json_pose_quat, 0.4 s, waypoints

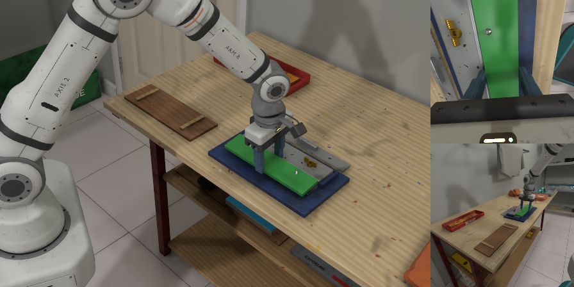R 602 0 805, 10 4 -99, -92 -39 -11, 55. Base. Camera 139 -825 1586, 29 73 -62, 93 -37 1
{"arm": {"position": [0.602, 0.000, 0.805], "rotation": [0.043, -0.832, 0.553, -0.031], "gripper": 0.055}, "base": [0.000, 0.000, 0.000]}

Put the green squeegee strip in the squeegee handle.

{"arm": {"position": [0.602, 0.000, 0.808], "rotation": [0.042, -0.832, 0.552, -0.026], "gripper": 0.066}}
